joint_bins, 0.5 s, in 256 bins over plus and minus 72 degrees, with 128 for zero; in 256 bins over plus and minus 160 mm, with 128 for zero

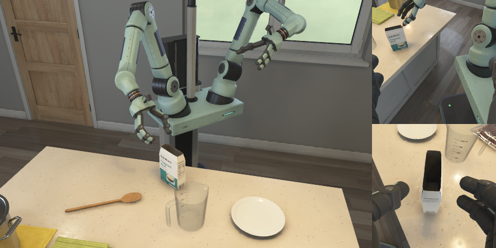R joints 66 -9 15 129 52 45 -37, 468 -482 215, 75 16 -64, 21 -98 0, 72, tips 0 -48 177, 15 46 178, -15 46 178. L joints -9 -2 -2 108 10 100 -38, 387 61 430, -17 -85 -50, -98 17 5, 152, tips 0 92 177, 15 -91 178, -15 -91 178. Torso joints 538. Camera 1475 -984 906, -73 46 -50, 53 85 0

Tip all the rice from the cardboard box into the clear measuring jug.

121 149 131 132 167 106 97 106 128 133 127 128 124 128 128 124 128 128 128 128 128 128 128 128 255 128 128 128 128 128 128 128 128 128 128
